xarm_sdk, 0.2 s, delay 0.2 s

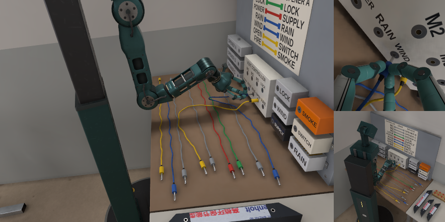R 516 -57 77, 76 -30 -57, -5 -91 40, 9, tips 0 -16 153, 6 3 150, -13 7 153. Base. Camera -55 -872 605, 21 83 -52, 94 -31 -11
arm.set_servo_cartesian([516.3, -57.1, 77.0, 144.8, -45.4, 23.6])
arm.set_gripper_position(50)
arm.move_thumb(0.0, -16.4, 152.9)
arm.move_index(6.0, 3.5, 149.7)
arm.move_middle(-12.7, 7.3, 152.7)
base.move(0.0, 0.0, 0.0)

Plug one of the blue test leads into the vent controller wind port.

arm.set_servo_cartesian([521.9, -58.0, 77.1, 144.8, -45.4, 23.6])
arm.set_gripper_position(0)
arm.move_thumb(0.0, -11.1, 150.3)
arm.move_index(6.5, 3.7, 149.7)
arm.move_middle(-6.8, 4.2, 149.6)
base.move(0.1, 0.0, 0.0)
